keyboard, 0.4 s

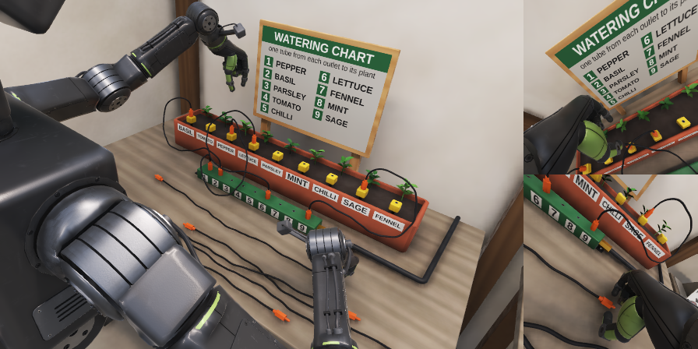R 204 655 558, 0 100 0, 58 0 81, 18, tips 17 23 107, 17 68 108, 6 44 74, -10 41 66, -21 39 60. L -43 368 1024, 12 99 -5, -55 3 -84, 23, tips 15 -21 124, 15 -73 125, 6 -44 75, -10 -40 66, -22 -39 59. Base. Camera 664, 4 56 83, 100 -8 0

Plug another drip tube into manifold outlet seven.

R> d1 f13 q1 thumb -1 -4 0 index 1 -6 0 L> x1
